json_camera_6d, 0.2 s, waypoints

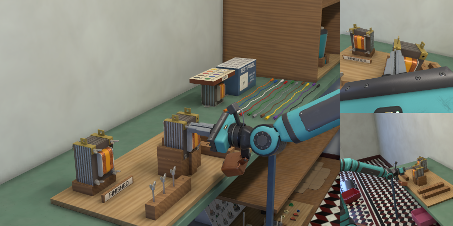R 68 42 1373, -86 -13 50, 45 -67 59, 2. Base. Camera 653, -3 -95 -31
{"arm": {"position": [0.068, 0.042, 1.373], "rotation": [-0.260, -0.733, -0.629, 0.448, -0.668, 0.594], "gripper": 0.002}, "base": [0.000, 0.000, 0.000]}

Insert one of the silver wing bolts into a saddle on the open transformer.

{"arm": {"position": [0.068, 0.043, 1.375], "rotation": [-0.006, -0.964, -0.264, 0.506, -0.231, 0.831], "gripper": 0.000}, "base": [0.000, 0.000, 0.000]}
